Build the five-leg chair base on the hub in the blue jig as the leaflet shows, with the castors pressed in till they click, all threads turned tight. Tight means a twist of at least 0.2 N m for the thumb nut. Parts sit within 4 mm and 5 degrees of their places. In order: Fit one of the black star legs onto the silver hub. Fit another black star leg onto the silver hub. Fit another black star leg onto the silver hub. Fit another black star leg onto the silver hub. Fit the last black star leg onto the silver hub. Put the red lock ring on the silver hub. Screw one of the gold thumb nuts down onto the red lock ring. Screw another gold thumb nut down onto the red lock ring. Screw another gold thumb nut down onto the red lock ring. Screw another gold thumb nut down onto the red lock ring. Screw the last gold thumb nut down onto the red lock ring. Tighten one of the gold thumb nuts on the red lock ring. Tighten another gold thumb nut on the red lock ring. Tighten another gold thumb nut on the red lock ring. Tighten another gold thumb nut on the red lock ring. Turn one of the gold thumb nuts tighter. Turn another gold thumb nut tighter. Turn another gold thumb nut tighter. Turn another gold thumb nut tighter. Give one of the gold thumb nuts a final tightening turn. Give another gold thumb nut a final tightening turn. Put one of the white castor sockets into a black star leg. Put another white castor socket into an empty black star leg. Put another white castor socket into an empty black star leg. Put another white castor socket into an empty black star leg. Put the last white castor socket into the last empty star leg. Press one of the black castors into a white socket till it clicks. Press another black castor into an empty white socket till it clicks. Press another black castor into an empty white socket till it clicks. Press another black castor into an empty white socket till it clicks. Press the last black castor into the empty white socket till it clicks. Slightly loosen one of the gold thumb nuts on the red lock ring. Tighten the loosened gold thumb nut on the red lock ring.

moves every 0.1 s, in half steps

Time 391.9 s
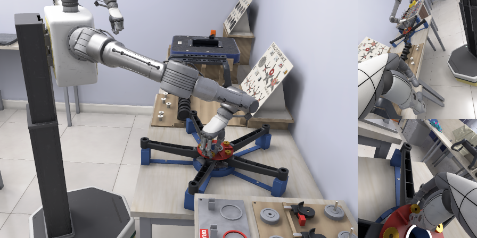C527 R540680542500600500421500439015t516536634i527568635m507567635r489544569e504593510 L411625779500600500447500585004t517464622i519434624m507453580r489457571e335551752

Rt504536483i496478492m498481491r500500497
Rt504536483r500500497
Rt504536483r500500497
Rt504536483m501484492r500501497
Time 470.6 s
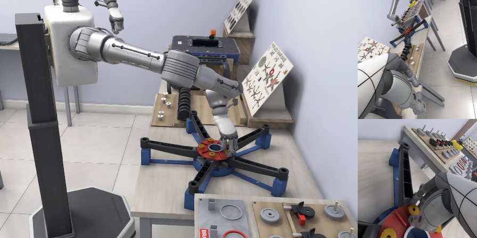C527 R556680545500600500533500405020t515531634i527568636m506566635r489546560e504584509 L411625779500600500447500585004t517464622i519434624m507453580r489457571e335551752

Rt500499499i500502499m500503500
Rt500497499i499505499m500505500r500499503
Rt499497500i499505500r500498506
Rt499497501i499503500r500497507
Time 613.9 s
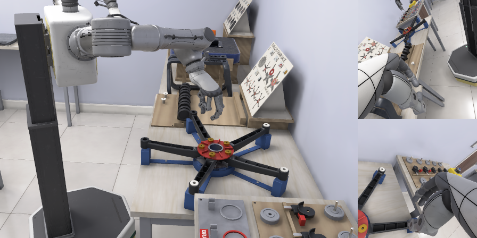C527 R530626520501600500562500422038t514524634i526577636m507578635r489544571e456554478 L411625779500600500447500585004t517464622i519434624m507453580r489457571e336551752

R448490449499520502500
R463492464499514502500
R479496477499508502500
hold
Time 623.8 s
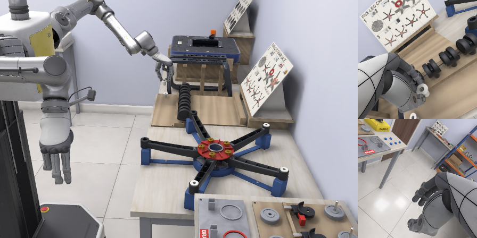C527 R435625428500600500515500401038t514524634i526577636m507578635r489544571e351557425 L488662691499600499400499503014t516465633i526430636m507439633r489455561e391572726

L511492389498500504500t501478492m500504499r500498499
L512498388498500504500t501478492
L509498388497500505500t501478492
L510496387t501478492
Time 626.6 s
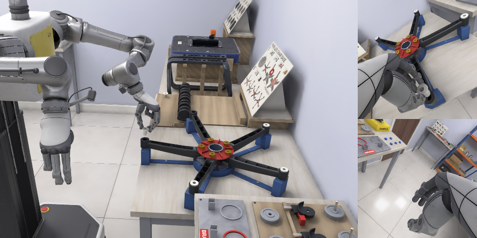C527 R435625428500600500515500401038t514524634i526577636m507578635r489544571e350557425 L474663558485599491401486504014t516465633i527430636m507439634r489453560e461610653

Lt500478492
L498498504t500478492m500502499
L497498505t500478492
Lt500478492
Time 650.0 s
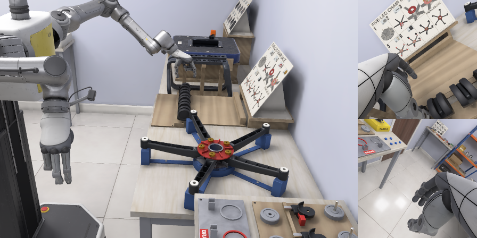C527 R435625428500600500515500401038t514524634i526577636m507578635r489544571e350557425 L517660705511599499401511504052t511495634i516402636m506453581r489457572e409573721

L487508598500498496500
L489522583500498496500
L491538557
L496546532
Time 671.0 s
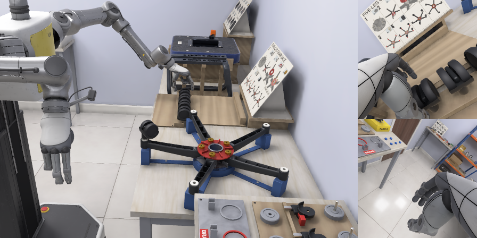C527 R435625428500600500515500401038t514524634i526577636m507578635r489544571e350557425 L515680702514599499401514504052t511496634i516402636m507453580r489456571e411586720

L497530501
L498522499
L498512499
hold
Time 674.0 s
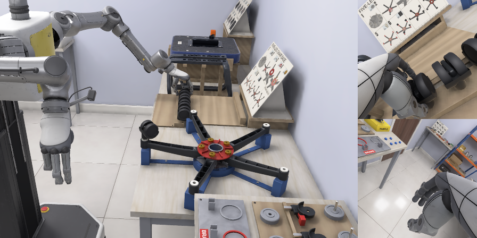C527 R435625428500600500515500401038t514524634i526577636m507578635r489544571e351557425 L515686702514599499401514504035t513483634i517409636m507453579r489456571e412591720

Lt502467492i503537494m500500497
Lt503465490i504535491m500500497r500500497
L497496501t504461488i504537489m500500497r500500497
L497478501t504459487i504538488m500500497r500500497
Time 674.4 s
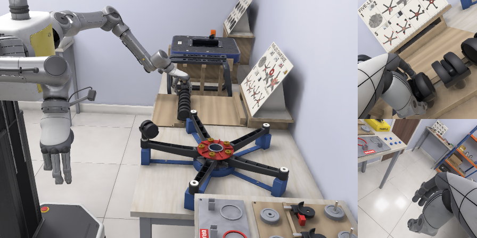C527 R435625428500600500515500401038t514524634i526577636m507578635r489544571e351557425 L514686702513599499401513504028t514479634i518417635m507453575r489456567e411591720

L500454500t504460486m500500497r500500497
L500424500t504459486m500500497r500499497
L499404497t505459486m500500497r500499497e502410496
L498394499t504460486m500500497r500499497
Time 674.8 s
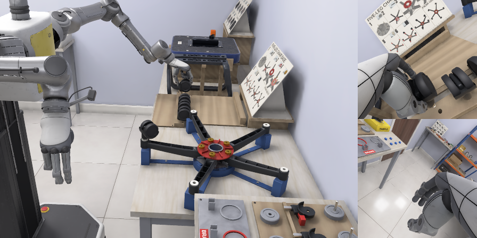C527 R435625428500600500515500401038t514524634i526577636m507578635r489544571e350557425 L515669702514599500401514504028t514479634i519417635m507453571r489455563e411578720

L499394497t505460486m500500497r500499497
L505404475501496503500t505460486m500499498
L508422448500492504500t505460486m500499498r500499499
L515450419501490507500t505460486m500499499e535458474
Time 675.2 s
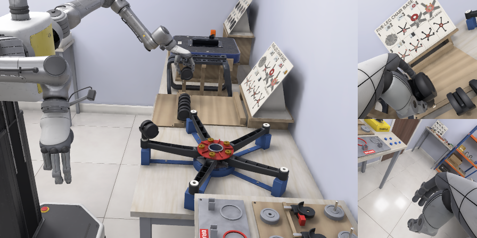C527 R435625428500600500515500401038t514524634i526577636m507578635r489544571e350557425 L516651695513599500401513500028t514479634i519417635m507452568r489454561e411560717

L519478399501488507500t505460486m500499499e554482468
L521496388500486509500t505460486
L522498386501486507500t505460486
L521498388501486507500t505460486
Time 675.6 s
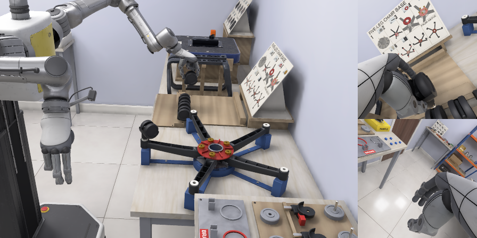C527 R435625428500600500515500401038t514524634i526577636m507578635r489544571e351557425 L521651671507600501401507489029t514479634i519417635m507451568r489454561e424558710

L521496388501484507500t505460486e580490434
L521496388501486507500t505460486e579488427
L522496389499486506500t505460486e575490422
L521496391499486506500t505460486
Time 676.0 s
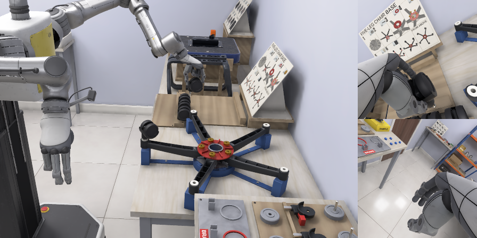C527 R435625428500600500515500401038t514524634i526577636m507578635r489544571e350557425 L526650647501600500402501478029t514479634i519417635m507451568r489454561e439556696

L520498392499486506500t506460486
L518504405499488506500t506460486
L515510424499490506500t506460486e549506427
L508518452499494502500t506460486
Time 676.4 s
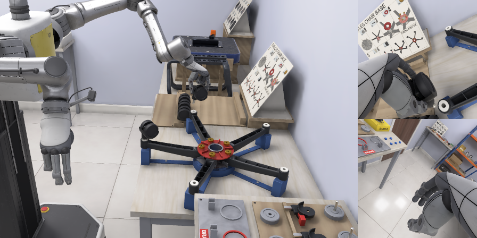C527 R435625428500600500515500401038t514524634i526577636m507578635r489544571e350557425 L530652628496600499405496470029t514479634i519417635m507451568r489454561e452556679

L503524479500496500500t506460486
L497518496t506460486
Lt506460486
Lt506460486
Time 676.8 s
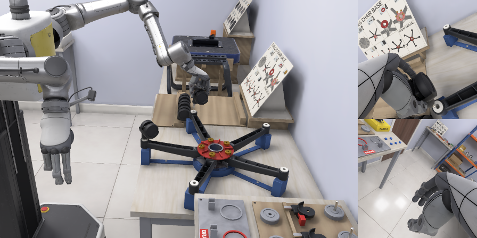C527 R435625428500600500515500401038t514524634i526577636m507578635r489544571e350557425 L530655627496600499405496469029t514479634i519417635m507451568r489454561e454559676

Lt506460486
L499498502t506460486
L497506501t506460486
L494514499498500499500t506460486
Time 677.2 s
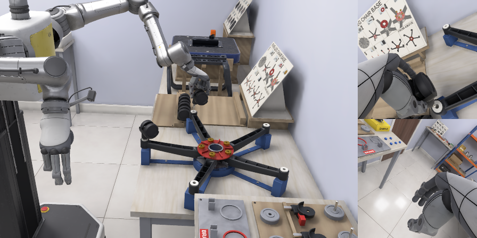C527 R435625428500600500515500401038t514524634i526577636m507578635r489544571e350557425 L530657626496600499405496469029t514479634i519417635m507451568r489454561e454559676

L496516500t507460486
L497514501
L497510501
L497506501
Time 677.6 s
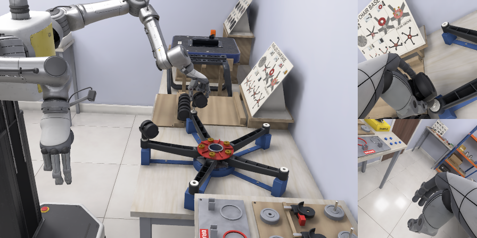C527 R435625428500600500515500401038t514524634i526577636m507578635r489544571e350557425 L530660626497600499405497469029t514479634i519417635m507451568r489454561e455562676

L499502502
L501500503
L503500504
L503500504
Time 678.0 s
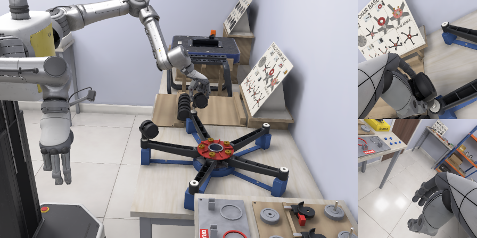C527 R435625428500600500515500401038t514524634i526577636m507578635r489544571e350557425 L530660626497600499405496469029t514479634i519417635m507451568r489454561e455563676

L501500503
L501500503
hold
L498502504
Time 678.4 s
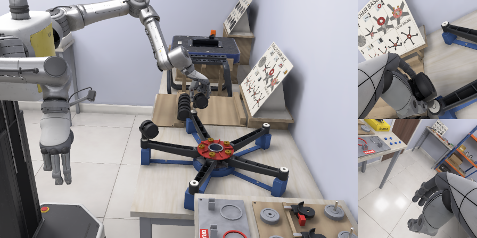C527 R435625428500600500515500401038t514524634i526577636m507578635r489544571e350557425 L531661626497600499405496469029t514479634i519417635m507451568r489454561e455563676

hold
hold
hold
L493500501501500494500
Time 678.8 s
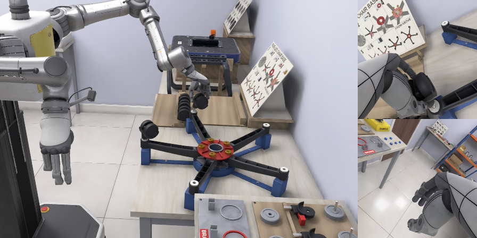C527 R435625428500600500515500401038t514524634i526577636m507578635r489544571e350557425 L531661626497600499405497469029t514479634i519417635m507451568r489454561e455563676

L489500499504500489500e500504500
L487502499506500485500
L486504497505500482500
L486506497504500484500
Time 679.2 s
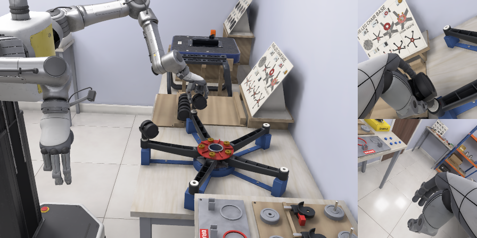C527 R435625428500600500515500401038t514524634i526577636m507578635r489544571e350557425 L529662626508600503405509469029t514479634i519417635m507451568r489454561e455565677

L488508498503500486500
L491510500503500490500
L493512501501500494500
L496512500
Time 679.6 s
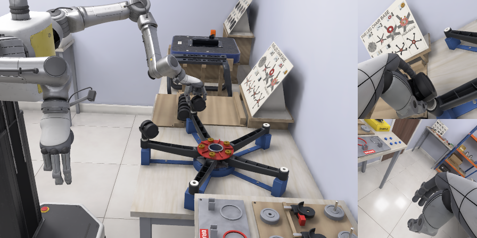C527 R435625428500600500515500401038t514524634i526577636m507578635r489544571e350557425 L528664625515599505406516469029t514479634i519416635m507451568r489454561e455569678

L497512501t509459486
L496516503
L498520504
hold
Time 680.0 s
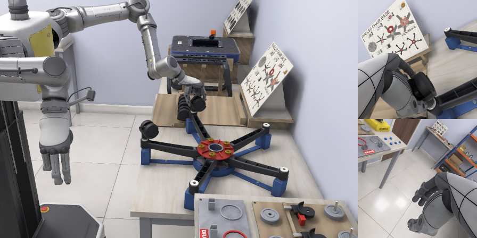C527 R435625428500600500515500401038t514524634i526577636m507578635r489544571e351557425 L528665625515599505406516469028t514478634i518416635m507451568r489454561e455570678

L499518502t504461486
Lt504461486
Lt504461486
L499516502t504461486
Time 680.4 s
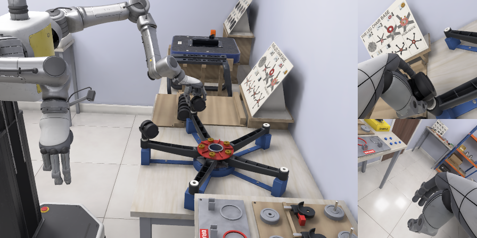C527 R435625428500600500515500401038t514524634i526577636m507578635r489544571e351557425 L528665625515599505406516469029t514478634i518416635m507451568r489454561e455570678

L499508502t504461487e504498493
L499500502t504461487
L499494502t504461487
L497488501t504460486
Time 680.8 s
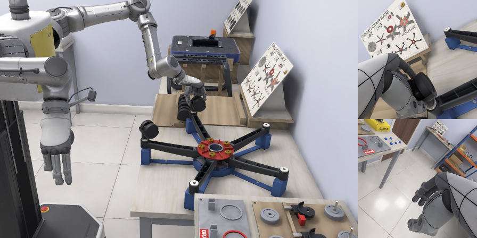C527 R435625428500600500515500401038t514524634i526577636m507578635r489544571e351557425 L528664625515599505406515469029t514479634i518416635m507451568r489454561e455569678

Lt504460486
Lt504460486
Lt504460486
Lt504460486
Lt503469491i502530492
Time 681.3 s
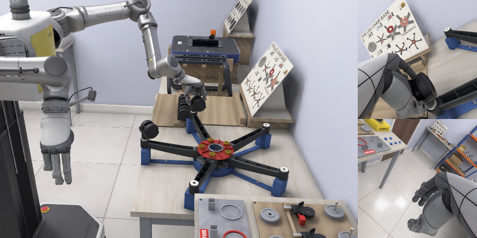C527 R435625428500600500515500401038t514524634i526577636m507578635r489544571e350557425 L528664625515599505406515469029t514479634i518417635m507451568r489454561e455569678

L497494501t501489498i500510498
L497496501t500501500i500499500
hold
L497496501i500499500
Lt500500499
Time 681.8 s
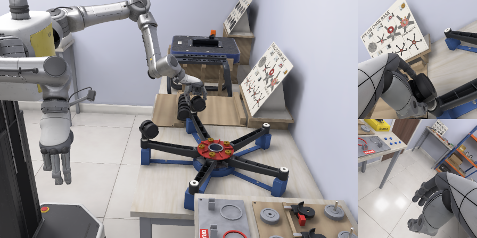C527 R435625428500600500515500401038t514524634i526577636m507578635r489544571e350557425 L528664625515599505406516469033t513481634i518414635m507451568r489454561e455569678

Lt500502500i501498500
L498498504t499507500i500494500m500501504r500501503
L498494504t498511500i499489500m500502507r500501506
L496476503t498511500i498488500m500502508r500501506
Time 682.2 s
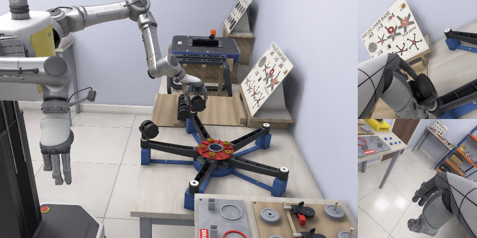C527 R435625428500600500515500401038t514524634i526577636m507578635r489544571e350557425 L528663625515599505406516469044t512489634i518405636m507453573r489455565e455568678

L496452503t498509500i498491500m500501507r500501506
L494426506500502500500i499496500m500500505r500501505e484446507
L487412516i499500500m500499504r500501504e474434518
L472416539501504503500i500502500e456440542
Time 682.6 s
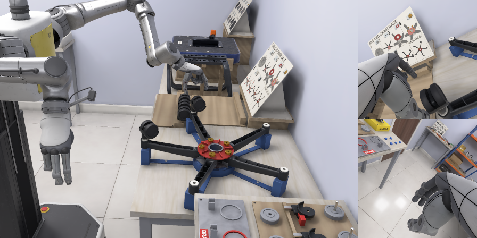C527 R435625428500600500515500401038t514524634i526577636m507578635r489544571e350557425 L527649626515599504406516470054t511496634i517399636m507453579r489456570e451558681

L455432564500508504500i500503500e439452565
L442454580499510506500e427468579
L436470591499510506500e419478581
L435480594499512506500e410484581
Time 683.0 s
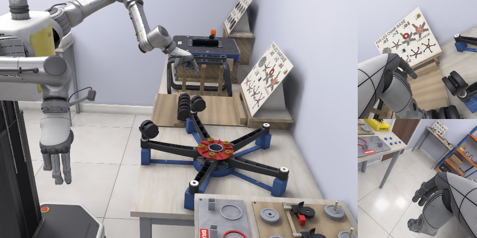C527 R435625428500600500515500401038t514524634i526577636m507578635r489544571e350557425 L514638644512599503403513477053t511496634i517402636m507453580r489456571e435550697

L433480593499512506500
L433480593499512506500e393506578
L433480593499512506500e388510571
L433480593499510506500
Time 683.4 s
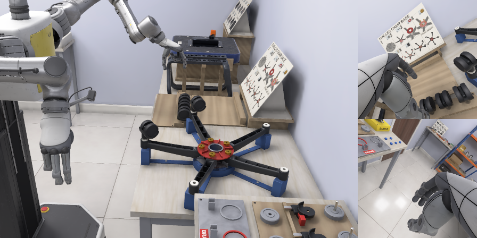C527 R435625428500600500515500401038t514524634i526577636m507578635r489544571e350557425 L501634661509600501402509485053t511496634i517402636m507453580r489456571e412550714

L434480591499510506500
L434480591498512508500
L435478592499512506500
L435478590501510507500
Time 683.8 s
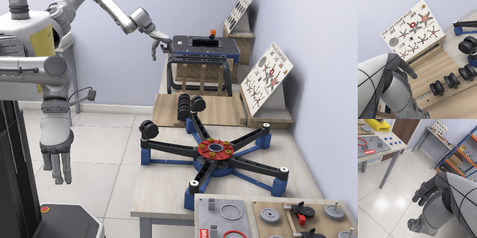C527 R435625428500600500515500401038t514524634i526577636m507578635r489544571e351556425 L485629683505600500400505495053t511496634i517402636m507453580r489456571e386552723

L436478588501510507500
L443482578502510505500
L452484567500508504500
L464488549500506504500
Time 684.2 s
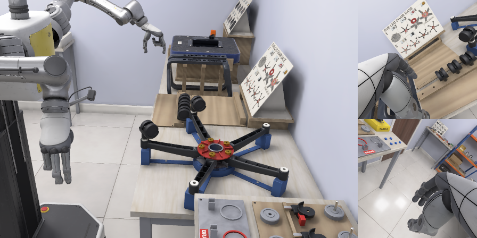C527 R435625428500600500515500401038t514524634i526577636m507578635r489544571e351556425 L474626699501600499400501501053t511496634i517402636m507453580r489456571e366557725

L475490532501504503500
L488494518
hold
hold
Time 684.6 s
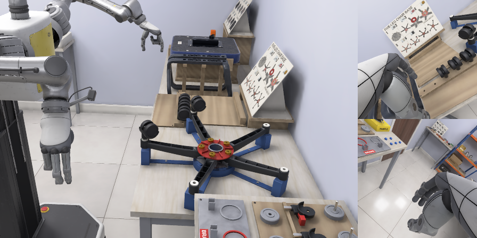C527 R435625428500600500515500401038t514524634i526577636m507578635r489544571e351556425 L472625702501600499400501503053t511496634i517402636m507453580r489456571e361558725

hold
B503502504
B510507515
B521515530
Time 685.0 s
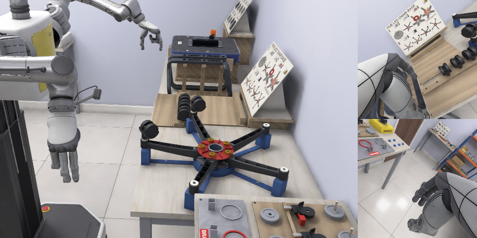C527 R441625432501600500518500402038t514524634i526577636m507578635r489544571e356556426 L470624707501600500400501500053t511496634i517402636m507453580r489456571e361558727

B532522545
L508508511499500502500 B540529557
L507508508 B545533566
B547535570
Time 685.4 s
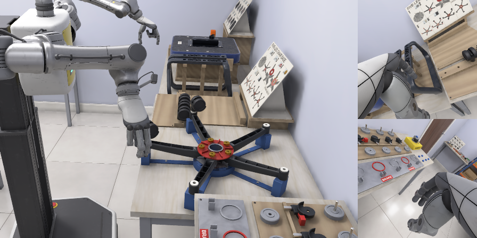C527 R484625465500600500535500406038t514524634i526577636m507578635r489544571e396556441 L463625741500600500402500482053t511496634i517402636m507453580r489456571e352558739

B547535569
B544533564
B538528556
B529521543
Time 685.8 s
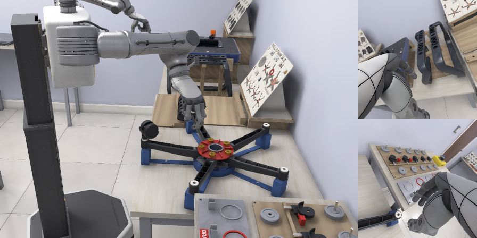C527 R519625505500600499551500414038t514524634i526577636m507578635r489544571e438556467 L449626772500600499406500465053t511496634i517402636m507453580r489456571e339558750

B519514528
B509506513
hold
hold
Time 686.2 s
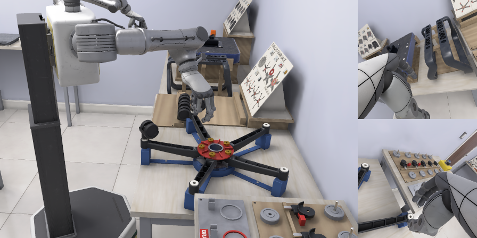C527 R524625513500600500554500416038t514524634i526577636m507578635r489544571e448557475 L445625778500600500408500461053t511496634i517402636m507453580r489456571e334558753

hold
hold
hold
hold
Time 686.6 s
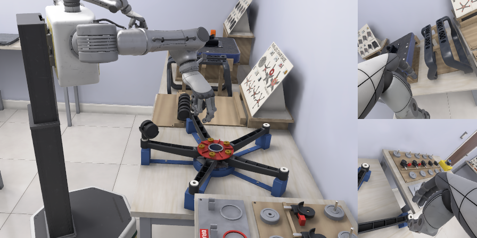C527 R525625513500600500554500416038t514524634i526577636m507578635r489544571e449556475 L445625778500600500408500461053t511496634i517402636m507453580r489456571e335558753

hold
hold
hold
hold
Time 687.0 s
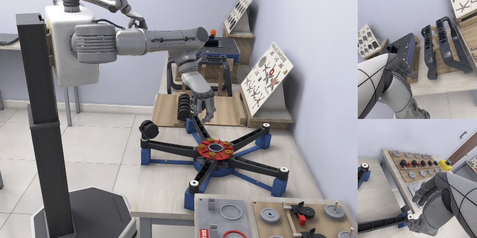C527 R524625513500600500554500416038t514524634i526577636m507578635r489544571e449556475 L445625777500600500408500461053t511496634i517402636m507453580r489456571e335558753

Rt499496501i499505501m500496498
Rt498486502i497517502m499482486
Rt496475501i494527501m499473468
Rt496473499i493526498m500475453
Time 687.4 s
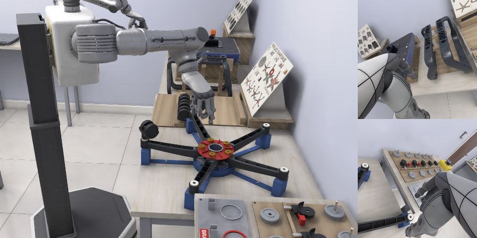C527 R524625513500600500554500416056t511505636i522600638m505554612r489544571e449556475 L445625777500600500408500461053t511496634i517402636m507453580r489456571e335558753

Rt497479497i494518496
Ri496508497
Rm500499493
Rm500501495
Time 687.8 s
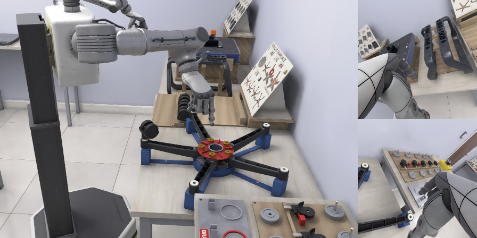C527 R524625513500600500554500416071t509490633i516609635m506546583r489544571e449556475 L445625777500600500408500461053t511496634i517402636m507453580r489456571e335558753

R499500502t500502501i499500500m500501496
R504502518500496500500t501506501i500497500
R512504541498490499500t501509501i500493500
R520508568498486499500t501510501i500491500
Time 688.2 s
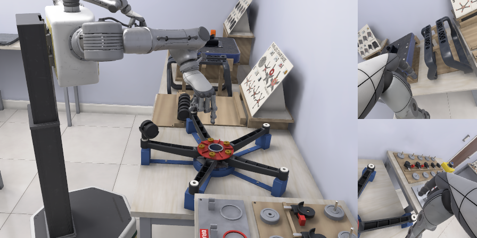C527 R526626517500600499557499418065t509494634i516605636m507547580r489544571e453555477 L445625777500600500408500461053t511496634i517402636m507453580r489456571e335558753

R527514588498482499500t501507500i500496500
R530516599499480497500i500496500
R531514601499480497500t500502498i500498500
R526514601499478497500t499501500i500493500
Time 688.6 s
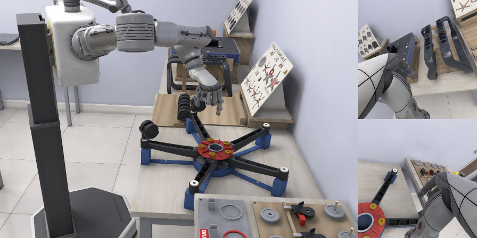C527 R533629540502600498569497428054t511503634i516598636m507547580r489544571e473552486 L445625778500600500408500461053t511496634i517402636m507453580r489456571e335558753

R522514601499478497500t500499500i500500499e590482568
R517514603499478497500t500503500i500499500e588488573
R513514605497478496500t500501500i500503500e583490573
R505516603499476497500e576496578
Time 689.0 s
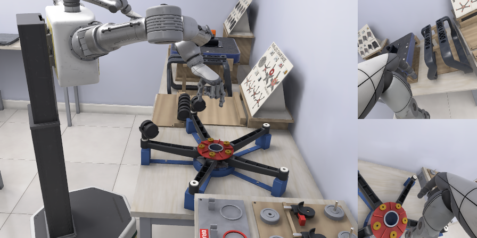C527 R537633563504600496580494440052t511504634i516597635m507547580r489544571e492549501 L445625778500600500408500461053t511496634i517402636m507453580r489456571e335558753

R500514603499476497500
R491516603499476497500
R486516604499478497500
R480516603500478496500
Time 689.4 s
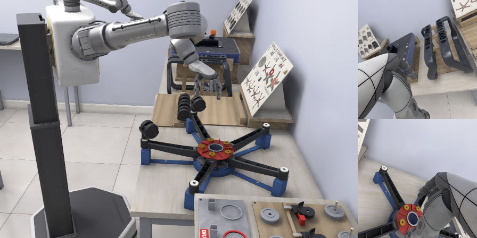C527 R535637586507600496589492455053t511504634i516598636m507547580r489544571e506549520 L445625778500600500408500461053t511496634i517402636m507453580r489456571e335558753

R475516600502476496500e547508592
R465516597501476498500e541506596
R460516597499478497500e539506599
R457516595499478497500
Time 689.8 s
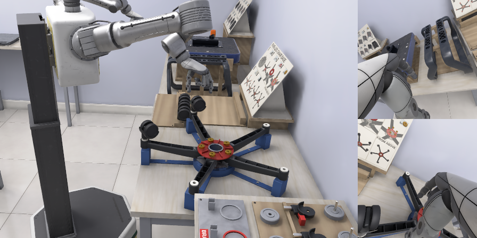C527 R528640607510599496595490471053t511504634i516598636m507547580r489544571e516551541 L445625778500600500408500461053t511496634i517402636m507453580r489456571e335558753

R457516595501478498500
R455514594502478496500
R454516591502478496500
R455522590501480498500
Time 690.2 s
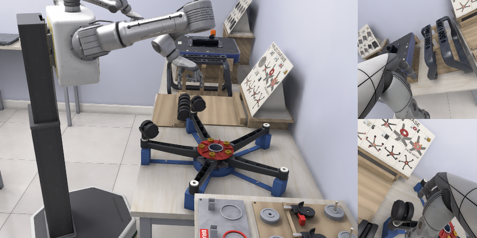C527 R519644628512599498598488487053t511504634i516598636m507547580r489544571e520554563 L445625778500600500408500461053t511496634i517402636m507453580r489456571e335558753

R460528581501480498500
R470544563501484498500
R479556543501490498500
R488562521503494499500
